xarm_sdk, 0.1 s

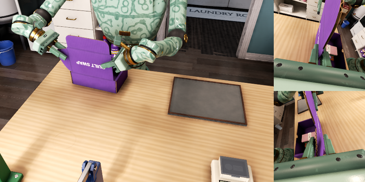R 479 -172 1034, 10 86 -50, 99 -15 -6, 24. L 500 4 1024, -18 -84 -51, -98 16 7, 7. Base. Camera 1326 295 1588, -76 -15 -63, -20 98 1
right.set_servo_cartesian([478.6, -171.8, 1034.1, -172.8, -59.4, 75.2])
right.set_gripper_position(189)
left.set_servo_cartesian([500.0, 4.4, 1023.8, 172.3, -59.3, -92.9])
left.set_gripper_position(57)
base.move(0.0, 0.0, 0.0)

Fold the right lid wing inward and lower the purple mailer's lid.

right.set_servo_cartesian([471.3, -220.1, 1037.1, -172.8, -59.4, 74.7])
left.set_servo_cartesian([499.6, 3.6, 1024.2, 171.8, -59.4, -92.4])
left.set_gripper_position(0)
base.move(0.2, 0.0, 0.0)
